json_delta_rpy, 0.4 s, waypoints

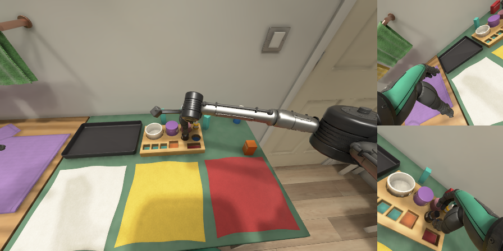R 554 -33 870, 3 -1 -100, 100 1 3, 34, tips 15 22 124, 24 71 125, 6 71 125, -10 40 66, -21 39 60. L 330 432 1010, -1 1 -100, -100 0 1, 96, tips 15 12 123, 21 -106 124, 4 -106 125, -13 -107 122, -28 -104 102. Base. Head -5 36. Camera 149 -8 1282, 71 -7 -70, -9 -100 1

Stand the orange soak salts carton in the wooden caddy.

{"right": {"position": {"x": -12.2, "y": -43.0, "z": 21.7}, "rotation": {"roll": 0.0, "pitch": 0.2, "yaw": -0.6}, "grip": 0.40, "thumb": {"thumb_x": 0.0, "thumb_y": -2.1, "thumb_z": 0.0}, "index": {"index_x": 0.0, "index_y": 2.2, "index_z": 0.0}, "middle": {"middle_x": 0.0, "middle_y": 2.6, "middle_z": 0.0}, "ring": {"ring_x": 0.0, "ring_y": -0.4, "ring_z": -0.8}, "little": {"little_x": 0.2, "little_y": 0.1, "little_z": 0.0}}, "left": {"position": {"x": -0.1, "y": 0.0, "z": 0.0}}, "head": {"pan": 0.0, "tilt": -0.1}}
